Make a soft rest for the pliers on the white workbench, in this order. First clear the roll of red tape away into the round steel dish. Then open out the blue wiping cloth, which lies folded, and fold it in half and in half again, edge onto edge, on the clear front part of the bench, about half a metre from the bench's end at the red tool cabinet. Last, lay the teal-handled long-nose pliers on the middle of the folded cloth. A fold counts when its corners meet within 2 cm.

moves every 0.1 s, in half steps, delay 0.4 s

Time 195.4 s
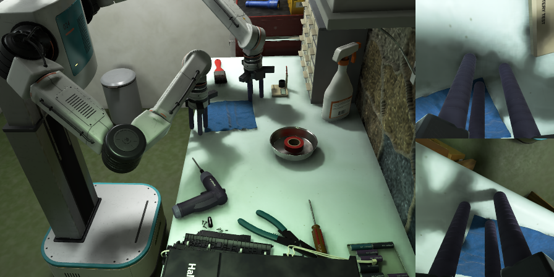C537 R480696525495600496405496530041e433645443 L530696578504600505599496490040e465581633

R555504475498454500500e515482508 L444504519500466502500
R555504479500454500500 L442504516500466502500
R556504485500454500500 L439504510502464502500
R555504489498454498500 L438504504502464502500
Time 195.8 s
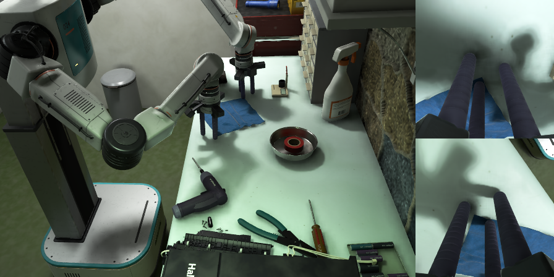C537 R492696517497600494400497496041e437638441 L521696583503600506599496515040e461575638

R554502493498454498500 L435504499502466502500e493478497
R551502500498454500500 L434504495502466502500e495482495
R550504506498454498500 L434504491500466502500
R548504510500456498500 L437504488500468502500
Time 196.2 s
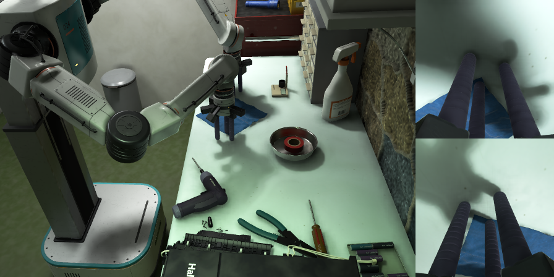C537 R504696513499600494407497462041e440633444 L510696586502600506591496541040e459568640

R543504513500458498500 L439502484502468502500
R537504514498462498500 L444502481503472504500
R531502515498468498500 L452504482502476502500e504490477
R522502512500476498500 L465504486500480502500e505496483
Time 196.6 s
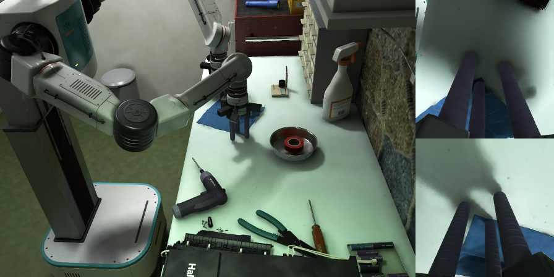C537 R515696514501600494426497433041e445629450 L496696584500600506578496563040e457562638

R513504508500484498500 L476504490500488502500e506498485
R505504505 L485504494
L492504499502498502500
R498504498500498500500
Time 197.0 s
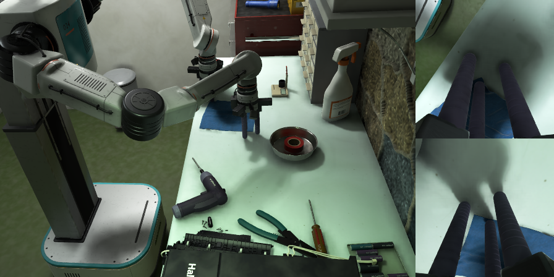C537 R523696517503600494446497416041e449626455 L486696580499600506564496577040e456558634

hold
L496504501
R498500498 L496500501500504502500
R497490496498498500500 L498486502500522502500
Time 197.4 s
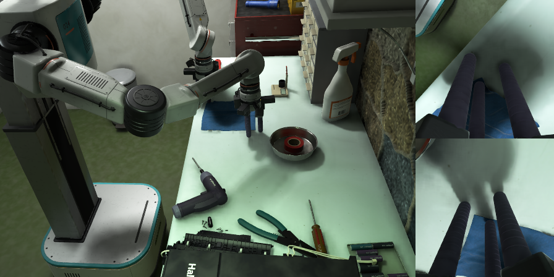C537 R525696518504600494450497413041e449626456 L484696579498600506560496580040e456557632

R495478497498494500500 L503470504500542502503
R490470500498492502500 L514466498501554504500e496512527
R482470503498490502503 L525476492501560504504e506528521
R469482509499488504500 L538488488501562504500e514536510
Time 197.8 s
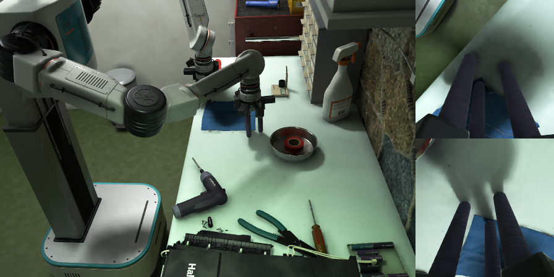C537 R525696518503600495451497413041e449625456 L484695579497600506563497577040e456557634

R458492515499488504504 L548496482501562504503
R452496518499488504500 L550498482499562504500
R450498518499488504503 L550498482498562502500
R450496518501490504500 L550498482498562502500e517542493
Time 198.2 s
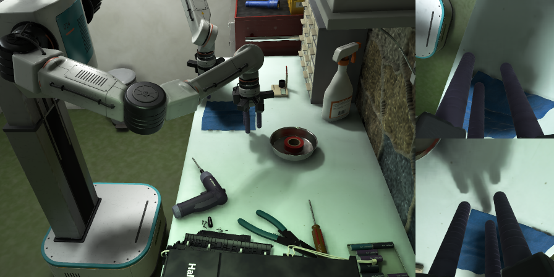C537 R522690519502600494457495410044e449622454 L489690579498600507589499545044e456561639

R452496518501490504500 L547498480498562502504e517544493
R462498514499490504500 L544498483498556502500e516540489
R471500511499492504500 L538498486500548500500e514532488
R483500507 L521498492500528500500
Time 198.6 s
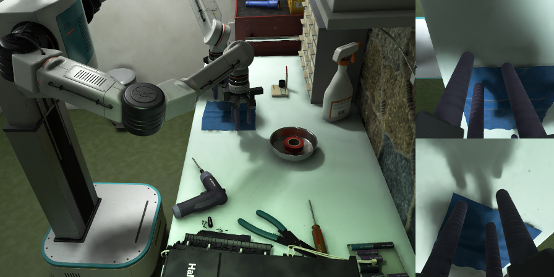C537 R512690523500600493466493406050e448622451 L500690575498600508600502499047e460569637

R492498501500500500503
hold
L498498498500500498500
hold
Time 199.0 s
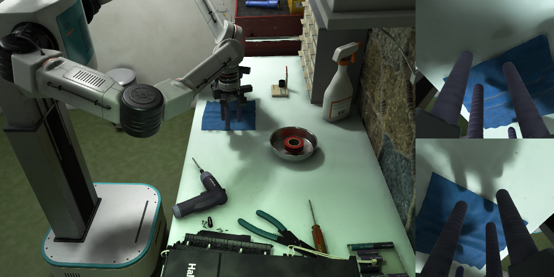C537 R505690526498600492472492404050e448622451 L509690571499600508592504461051e462575636

hold
L498498500
hold
hold
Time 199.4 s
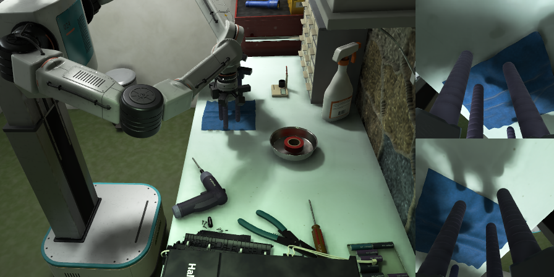C537 R504690526498600492472492404053e448622451 L510689571499600508591504459051e462575636

R500512500 L498512500
R502524500 L498524498
R500524500 L498524498
R500518500 L498518498
R498514500e497518507 L496514501
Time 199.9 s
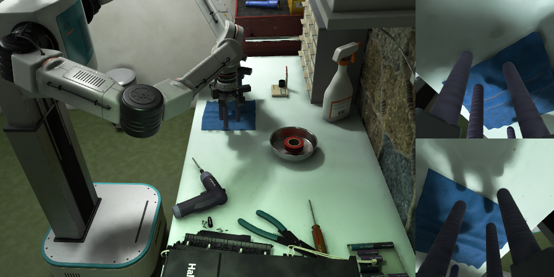C537 R505691526498600492472492404053e448623451 L510690571499600508591504459051e462575636

R496512501500500500490 L496512501500500500492
R496506503500504500500 L498506498500496500500
R498504502500506500480 L497504496500494500490
R500504502500508500500 L497504494500492500500
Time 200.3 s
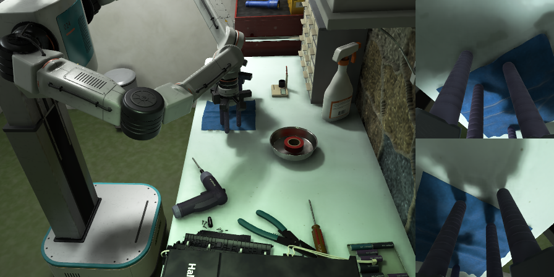C537 R505696526498600492472492404053e448626452 L510695571499600508591504459051e463578634

R499504504500512500491 L497504494500488500490
R499504504502516500500 L497504494498486500490
R499504504506518497491 L497504494496482499490
R499504506508520497500 L497504494492478499490e499508508
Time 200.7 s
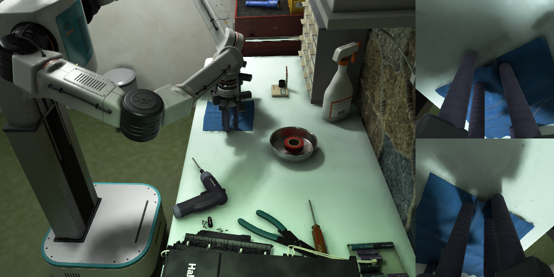C537 R505696527498600493468492406032e447627453 L509696570499600507593503463041e464578633

R499504504508524497493 L497504496492476499490
R499504504507528495493 L497504496491472497490
R499504504507528495500 L495504497491472497494e498506511
R498504502506518497495 L495504497496482499494
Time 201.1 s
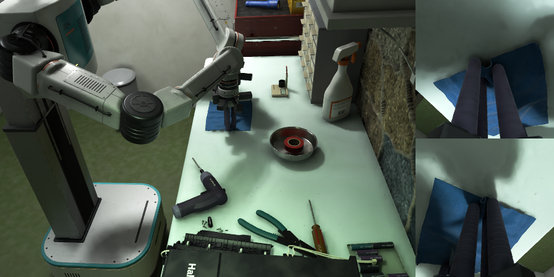C537 R505696528498600497456496410015e446629452 L509696569499600504597502476021e463577634

R498504500504510499495 L498502498498490500495
R496502501506520501495 L496500499494480503495
R494496501511534502500 L496496501490466504495
R494490501511540504500 L496490501491460506500
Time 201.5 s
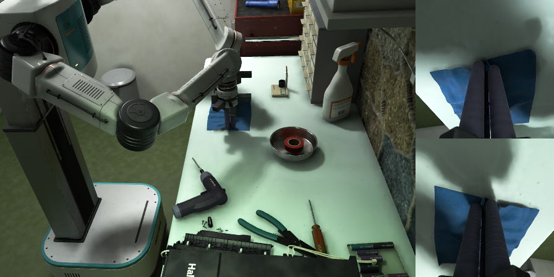C537 R505696529501600501440502420009e444633450 L509696568501600498600499493009e462577636

R496484501511544504500 L494484499491456506500e494498515
R496480501509544503500 L496478499491456506500
R496482501509540503500 L496480501493460505500
R498488500504524501500 L498488500494476503500
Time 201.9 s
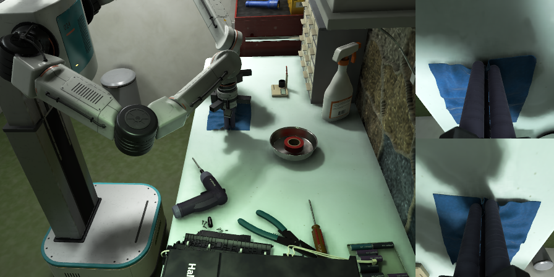C537 R505695529500600507424505435009e442636449 L509696568499600493599502515009e461576638

L498494498498492500500
hold
R498498498500500500500
R498498498
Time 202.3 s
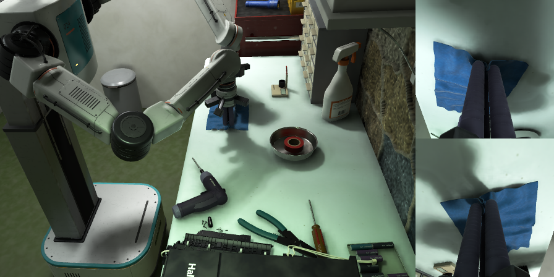C537 R505692529501599513409507458009e439639447 L509692568499599487591507541009e460573641

R498496498 L498496500
R494484501502500500500 L496484501
R492470501e502498500 L494470499498500500500
R492462501502500500500 L490464500
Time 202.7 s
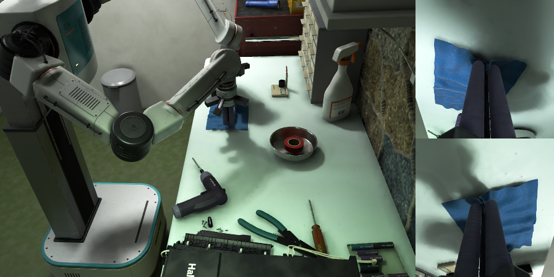C537 R505692529501599513409506459009e439639447 L509692568499599487591507541009e460573641

R490462502502500500490 L488462500498500500500
R486462500 L486460500
R488468500 L488468500
L492484501
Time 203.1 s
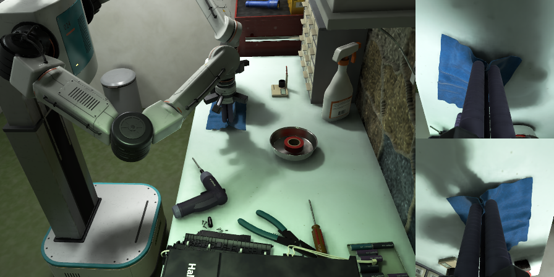C537 R504687529502599514409507459009e439638446 L508687568499599486591507541009e458570643

R498496498
hold
hold
hold
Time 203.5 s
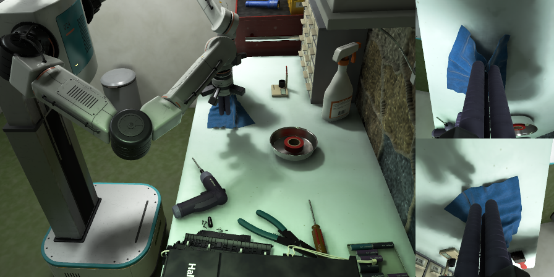C537 R502681529502599514409508459009e440636445 L506681568499599485591507541009e455566645

hold
hold
hold
hold
hold
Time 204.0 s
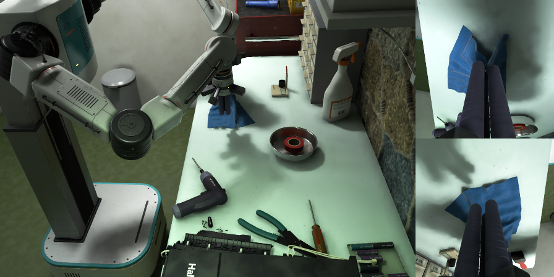C537 R502681529501599514409507459009e440636445 L506681568499599485591507541009e455566645

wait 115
R502500502496480501510
R507502503492458499511
R511502504490450500500
R511502504490450500518
R511500502490450500500
R511502502490452500510
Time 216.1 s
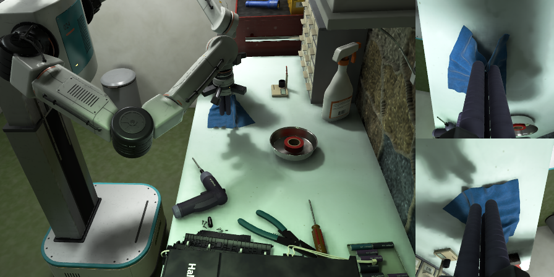C537 R503682530499599511417506445012e442632446 L506681568499599485591507541009e456566645

R511502502490452500500
R511502502489450498510
R509502503489450498500
R508506501490454500503
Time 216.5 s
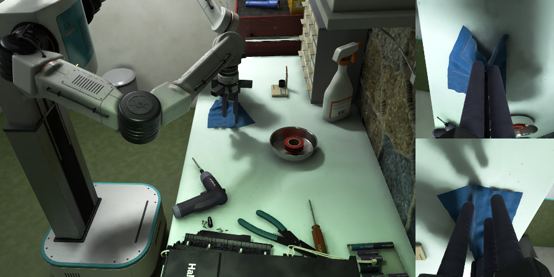C537 R506682531497600503443500418040e448625451 L506681568499599485591507541009e456566645

R507514503494466499500
R505524503496480499500
R503534504e501522518
R501538504500498500500e496530515
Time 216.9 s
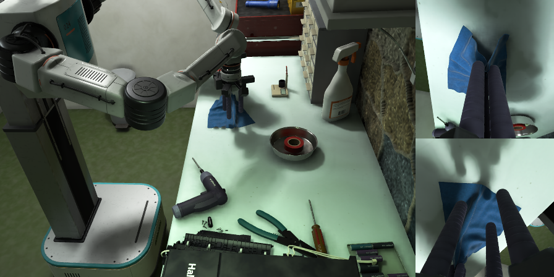C537 R508684531498600493477493403053e451618456 L506681568499599485591507541009e455566645

R498532500
R498524498
R498522498
R498516500500500500492
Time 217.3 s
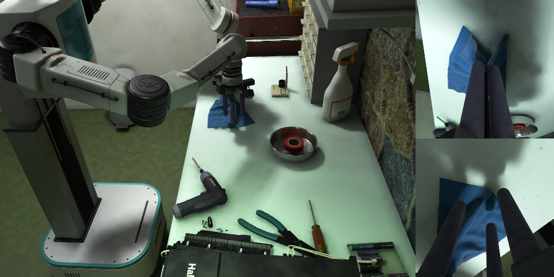C537 R509691532498600491487491401053e451621459 L506681568499599485591507541009e455566645

R498508502500504500500
R496504503500510500483
R496504503500514500500
R496504503500516500490
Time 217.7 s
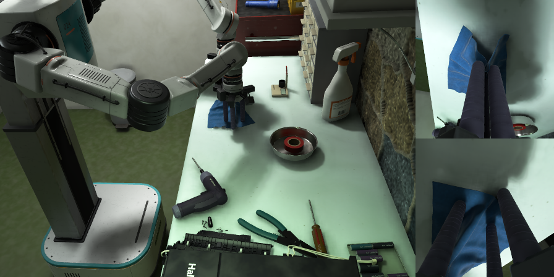C537 R510696532498600491487491401053e451624460 L506681568499599485591507541009e456566645

R496504503500520500500
R494504503500524500490
R494504503500528500500
R496504503502532500496
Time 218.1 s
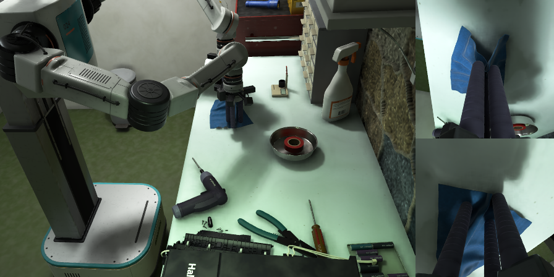C537 R510696533498600492478492403027e451625460 L506681568499599485591507541009e456566645

R496504503502536500500
R496504503504540497494
R496504503506544497494
R496504501506546497500
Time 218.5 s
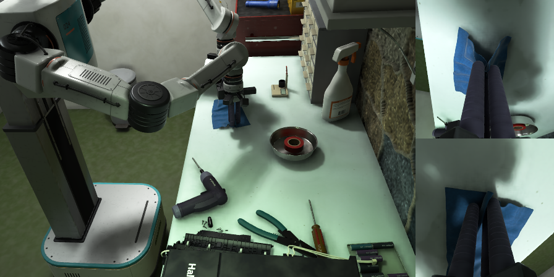C537 R509696534497600493458492410013e450627461 L506681568499599485591507541009e456566645

R496504501502530498500
R496502501502512500500
R496496501504514499500
R496490499508524501500
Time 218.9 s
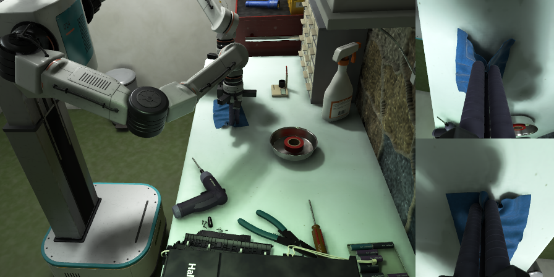C537 R509696535497600497432496427009e449631460 L506681568499599485591507541009e456566645

R496482499510530500500e486524490
R496480499512530498500e486526490
R496480501512530498500
R498482500510528500500
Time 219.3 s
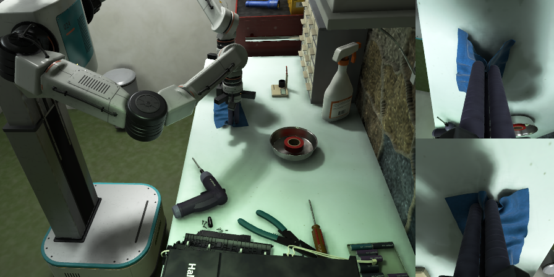C537 R509696535497600501422499437009e447633459 L506681568499599485591508541009e456566645

R498490500506516501500
hold
hold
hold
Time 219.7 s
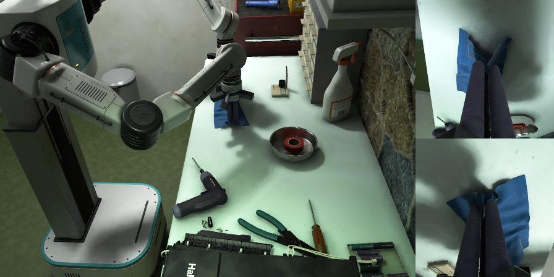C537 R508692535499600510410504456009e444637456 L506681568499599485591507541009e455566645

hold
hold
R496496499
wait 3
R492488499502506500500 L498498500498500500500
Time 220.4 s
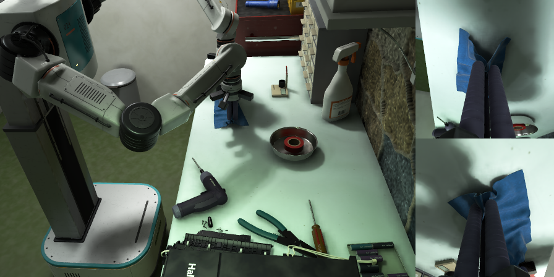C537 R508691535499599511409504458009e444638455 L506681568499599485591507541009e455566645

R484476499506512499500 L498496500
R481472497508512499500 L498496498496500501500
R483472497508512501491 L496496499496500499500
R484472499508512501500 L498498500496500499500
R488482500
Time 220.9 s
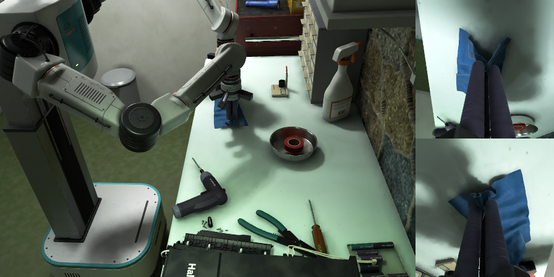C537 R507689535500599512408505461009e443638453 L506681568498599484591508541009e455567645

R496494499
L498496498
hold
hold
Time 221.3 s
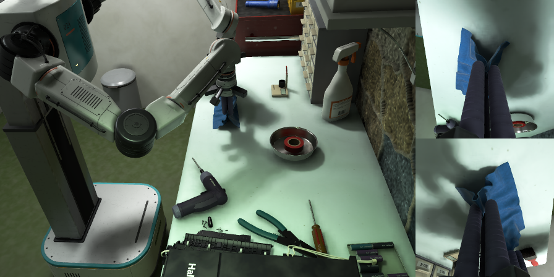C537 R504684535502598518405507470009e441639450 L506681568499598482591509541009e455568647

hold
hold
hold
hold
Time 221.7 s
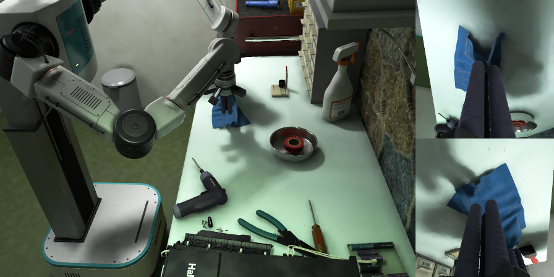C537 R504684535501598518405507470009e441639450 L506681568499598482591509541009e455567647

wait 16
R501498496496480499510 L496500501502500514500
R503498491492458499509 L494502501503500528500
R506498489490452500500 L494502499504500534500
R506500489489452498508 L492500501504500534500
R506498489489452498500 L492498499504500534500
R504496489490452500518 L492498499504502534500
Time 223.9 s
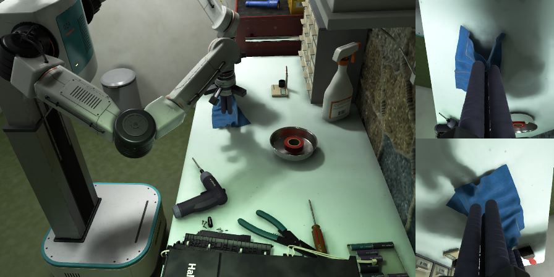C537 R504684535500599515409506459018e443636450 L505681568492598483590515541009e457570645

R504496489490452500500 L492498499503502532500
R506498489489450498511 L492496499503500532500
R506498489489450498500 L492496499504500534500e524550447
R506498489490452500509 L492496499504500534500e523556443
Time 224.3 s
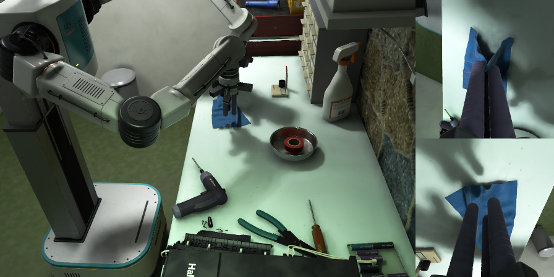C537 R506684532496600507430502429023e447627452 L504681569466593485583537542009e462576636

R509498490489452498500 L492498501506500534500e520558438
R507498491491456497500 L494496501505500530500
R501498494496474499500 L496496499501502518500
R498498498498490500500
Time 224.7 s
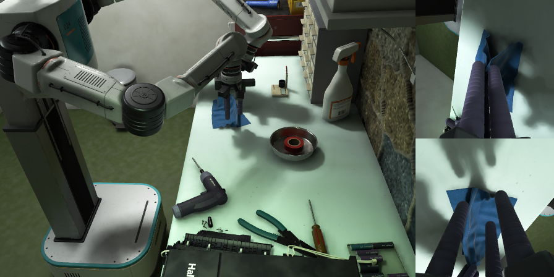C537 R508684530496600497462496408050e450620454 L503681568444582487571556543009e467585626

hold
hold
hold
R500498498
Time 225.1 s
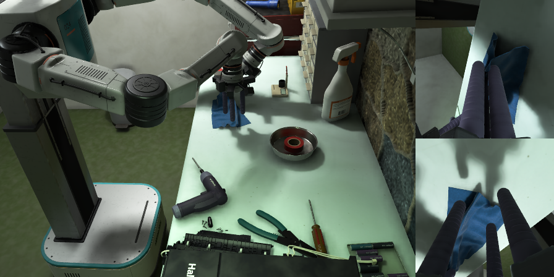C537 R509684528499600492487492401054e451617455 L503680568430571489561567543009e469592619

R500498502501508508496
R501496508503518520500
R504494512503524528493 L496498501
R504494512503524532500
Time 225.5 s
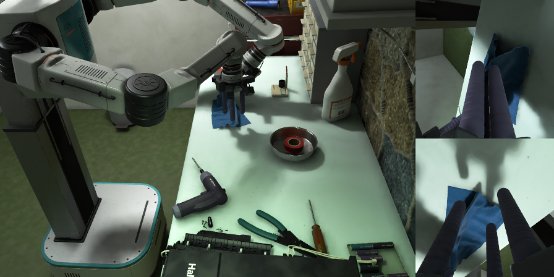C537 R509684529499600491487491401054e451617455 L503680568430571489561566543009e469592619

R502494512503526532496
R502494510503526532500
R502496510503524530500
R498502511502522526497
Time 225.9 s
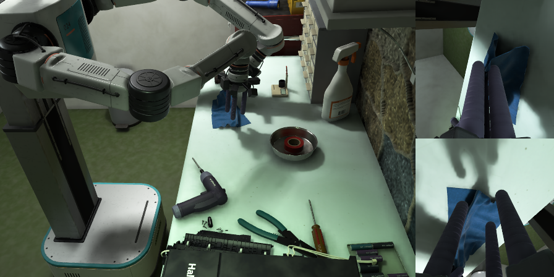C537 R510684530481598494475490404047e454616464 L503680568430571489561566543009e469591619

R493510509501516518500
R487520504
R482526501
R482528499500500500500
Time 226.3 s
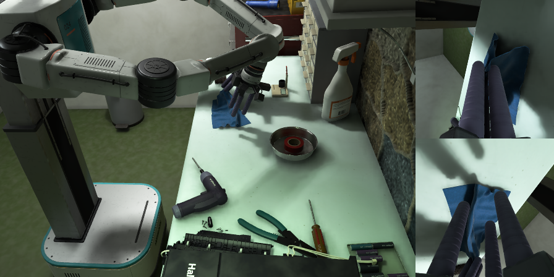C537 R511683533458591502460484410040e457615477 L503680568430571489561566543009e469591619

R482524499
R482516501
R482510501
R482508499
